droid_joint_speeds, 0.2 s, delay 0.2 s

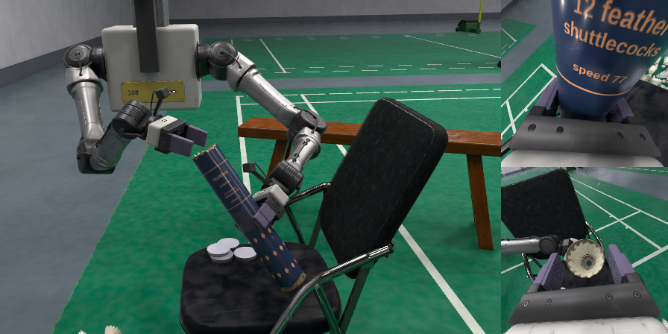R joints 45 -11 -28 82 51 -59 150, 606 171 809, 35 90 -26, 93 -36 1, 73. L joints 38 48 -47 82 94 -22 -73, 659 301 618, 74 -55 -39, -67 -53 -52, 69. Torso joints 68. Base. Camera 1737 266 1139, -94 3 -33, 4 100 -2

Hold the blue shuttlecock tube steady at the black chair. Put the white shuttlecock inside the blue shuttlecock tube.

[0.03, 0.01, -0.01, 0.05, -0.09, -0.09, 0.14, 0.17, 0.00, 0.00, 0.00, 0.00, 0.00, 0.00, 0.00, 0.29, 0.000, 0.000, 0.000, 0.00]
